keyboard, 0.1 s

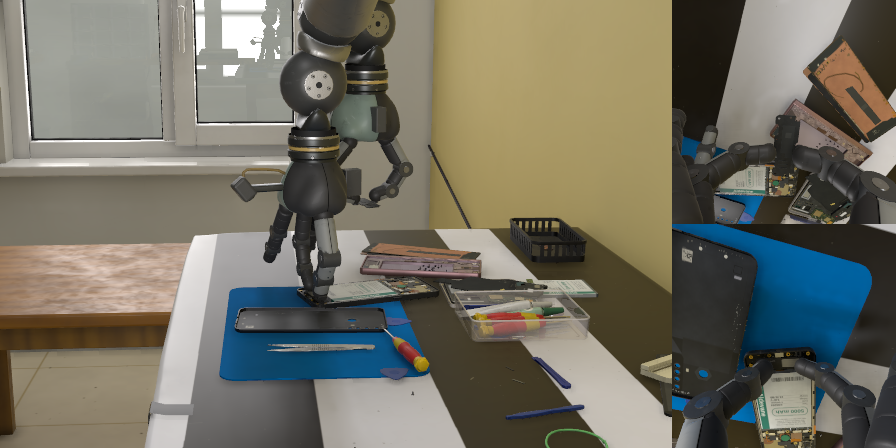R -24 326 1125, 1 100 -1, -37 1 93, 20, tips 0 -19 145, 23 101 130, 0 18 146, -23 101 131. L 39 264 1280, 1 100 0, 93 -1 36, 13, tips 0 16 128, 23 -91 138, 0 -14 131, -23 -91 138. Base. Camera 1051, 0 22 97, 100 0 0

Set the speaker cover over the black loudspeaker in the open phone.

R> r9 z3 index 0 1 -1 L> x13
